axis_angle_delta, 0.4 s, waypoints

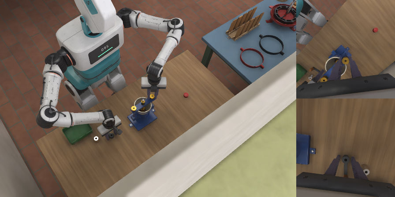R 403 -215 15, 0 0 -100, -12 -99 0, 45. L 451 66 208, 0 0 -100, 69 73 0, 27. Base. Camera 942 -532 1546, -32 37 -87, 70 71 4

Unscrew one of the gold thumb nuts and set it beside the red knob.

right position: 0.0 0.0 0.0
left position: 0.0 0.0 0.0; rotation: 0.00 0.00 1.00 7.0; gripper: 0.0
base: 0.0 0.0 0.0
